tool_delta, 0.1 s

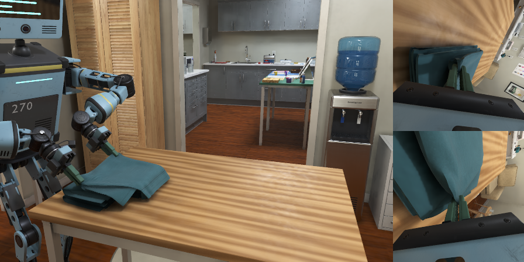R -424 468 1004, 70 67 -25, 63 -74 -22, 5. L -355 457 1233, 71 66 -24, 62 -75 -23, 8. Base. Camera 551, 0 28 96, 100 1 0

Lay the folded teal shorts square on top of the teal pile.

R498484494498500500495 L499484495499500500501 B500500500
